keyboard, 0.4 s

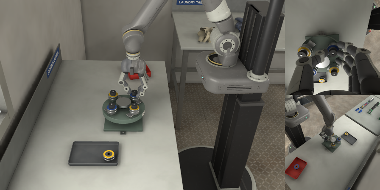R -24 811 1219, 3 100 0, 99 -3 -10, 26, tips 0 -25 176, 30 23 179, 0 24 179, -30 22 178. Camera 949, 1 57 82, 100 -2 0

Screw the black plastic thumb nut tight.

> a1 q3 x20 thumb 0 28 -17 index 0 -13 -7 middle 0 -14 -8 ring 0 -13 -7
